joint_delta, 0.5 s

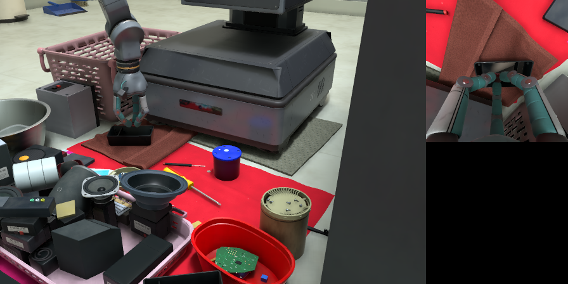R joints 29 83 114 5 -20 68, 357 -165 77, 0 0 -100, -5 -100 0, 10, tips 0 -11 146, 11 8 146, -13 7 147. Torso joints 61. Camera 1149 551 562, -77 -44 -47, -50 87 0

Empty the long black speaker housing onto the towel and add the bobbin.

R504562436500503490490t500505498i492496495m508498496
